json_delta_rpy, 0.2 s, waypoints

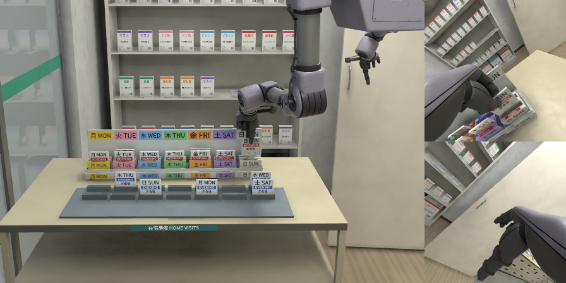R 768 -443 308, 25 -39 -89, 82 -40 41, 96, tips 15 -12 123, 26 105 124, 5 106 125, -16 106 122, -40 102 103. L 491 190 145, 10 -3 -99, -95 29 -10, 0, tips 15 -40 124, 21 -56 125, 5 -55 125, -12 -43 56, -28 -40 50. Base. Camera -1211 823 700, 92 -26 -30, -27 -96 0

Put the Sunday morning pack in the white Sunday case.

{"right": {"position": {"x": 0.0, "y": -0.1, "z": 0.1}, "thumb": {"thumb_x": -0.1, "thumb_y": 0.0, "thumb_z": 0.0}}, "left": {"position": {"x": -1.3, "y": 1.4, "z": -5.5}, "rotation": {"roll": 0.1, "pitch": 0.2, "yaw": -2.0}, "thumb": {"thumb_x": 1.9, "thumb_y": -13.8, "thumb_z": -5.0}, "index": {"index_x": -1.0, "index_y": 7.2, "index_z": -2.7}, "middle": {"middle_x": 0.0, "middle_y": 7.7, "middle_z": -3.8}, "ring": {"ring_x": 0.1, "ring_y": 0.0, "ring_z": -0.1}, "little": {"little_x": 0.3, "little_y": 0.3, "little_z": 0.2}}, "base": {"forward": -0.2, "left": 0.3, "turn_left": 0.0}}
